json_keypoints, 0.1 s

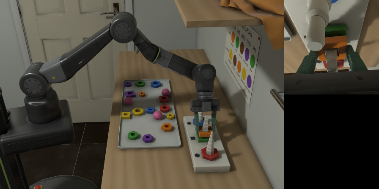R 676 -349 877, -13 -42 -90, 96 -29 0, 54. Base. Camera 154 -1232 1619, 25 83 -50, 95 -30 -3
{"arm": {"points": [691.1, -298.0, 984.3, 640.5, -338.3, 876.7, 711.3, -359.5, 876.7]}, "base": [0.0, 0.0, 0.000]}

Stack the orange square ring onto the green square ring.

{"arm": {"points": [690.8, -297.6, 976.3, 646.8, -339.7, 868.6, 705.2, -357.1, 868.8]}}
